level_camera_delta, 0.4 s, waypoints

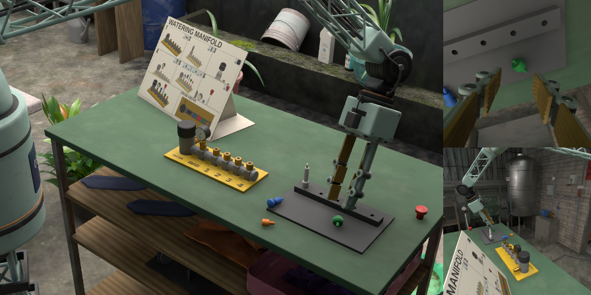R 305 890 1244, -30 88 -36, 47 -20 -86, 54. Base. Camera 976, 0 52 86, 100 -1 0

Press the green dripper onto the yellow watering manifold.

R501499514487472519500 B500500500
